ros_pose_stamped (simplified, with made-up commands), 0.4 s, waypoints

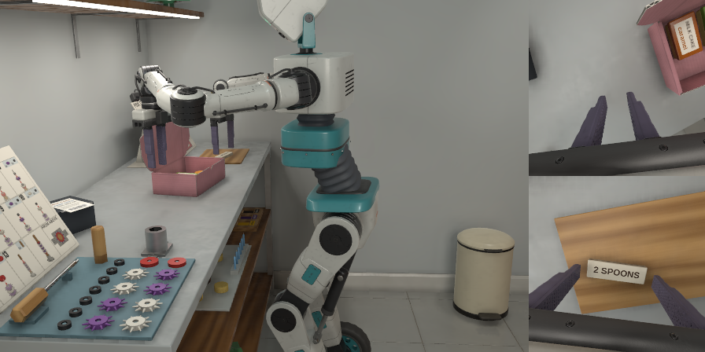R 527 -400 48, 0 0 -100, -10 -99 0, 125. L 476 264 144, 0 0 -100, -26 -96 0, 35. Base. Camera -322 1683 512, 30 -92 -25, -95 -30 -3
right_pose: {position: {x: 0.5265, y: -0.4004, z: 0.0479}, orientation: {x: 0.999, y: -0.052, z: 0.000, w: 0.001}}
right_gripper: {position: 0.1248}
left_pose: {position: {x: 0.4757, y: 0.2637, z: 0.1444}, orientation: {x: -0.991, y: 0.133, z: 0.001, w: 0.001}}
left_gripper: {position: 0.0354}
base: {forward: 0.0000, left: 0.0000, turn_left: 0.000}

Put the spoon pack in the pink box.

right_pose: {position: {x: 0.5264, y: -0.3999, z: 0.0249}, orientation: {x: 0.999, y: -0.052, z: 0.001, w: 0.001}}
right_gripper: {position: 0.1218}
left_pose: {position: {x: 0.4758, y: 0.2639, z: 0.1441}, orientation: {x: -0.991, y: 0.133, z: 0.001, w: 0.001}}
